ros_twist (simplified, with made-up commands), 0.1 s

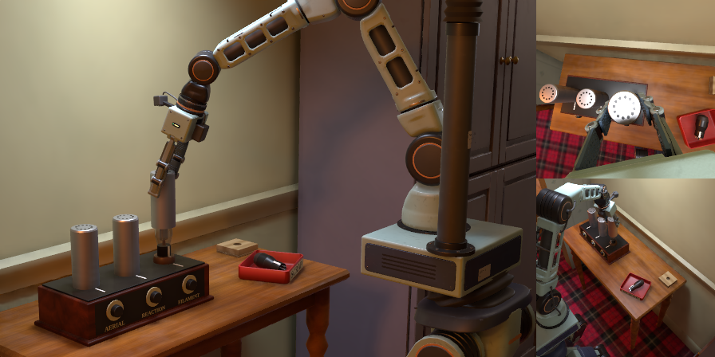R 561 262 268, 34 13 -93, 37 -93 0, 53. Base. Camera -781 1515 666, 62 -75 -21, -77 -64 1

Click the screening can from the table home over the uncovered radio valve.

twist: {linear: {x: 0.002, y: 0.008, z: -0.173}, angular: {x: 0.00, y: 0.00, z: 0.00}}
gripper: {position: 0.043}
cmd_vel: {linear: {x: 0.000, y: 0.000}, angular: {z: 0.00}}
